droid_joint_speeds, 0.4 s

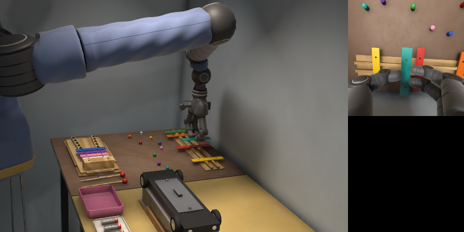R joints 104 28 -121 83 -67 15 84, 887 -207 68, 0 0 -100, 49 87 0, 15, tips 0 -20 159, 15 18 160, -15 18 160. Torso joints 648. Base. Camera -525 -1239 719, 74 60 -31, 65 -76 6

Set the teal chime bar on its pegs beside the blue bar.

[0.05, -0.08, 0.08, 0.40, -0.05, -0.10, 0.44, 0.99, 0.000, 0.006, -0.002, 0.000, -0.005, -0.002, 0.000, -0.005, -0.002, 0.001, 0.000, 0.000, 0.000]
